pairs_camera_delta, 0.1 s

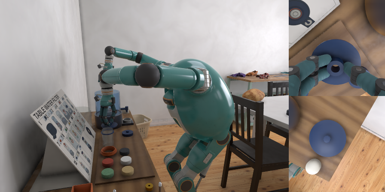R -276 -94 1364, -11 99 11, -69 -15 71, 126, tips 0 -94 133, 12 93 135, -12 93 134. L -182 132 960, 2 97 23, 49 -21 84, 18, tips 0 18 145, 12 -16 147, -12 -17 147. Base. Camera 438, -2 -97 -23

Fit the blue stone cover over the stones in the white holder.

R: position x=+0 y=+0 z=+0 thumb thumb_x=+0 thumb_y=+0 thumb_z=+0 index index_x=+0 index_y=+0 index_z=+0 middle middle_x=+0 middle_y=+0 middle_z=+0 | L: position x=-1 y=-52 z=-12 rotation rx=-0.1 ry=-4.9 rz=-1.1 grip=-15 thumb thumb_x=+0 thumb_y=-6 thumb_z=-2 index index_x=+0 index_y=+5 index_z=-1 middle middle_x=+0 middle_y=+5 middle_z=-1 | base forward=+0 left=+0 turn_left=+0.0
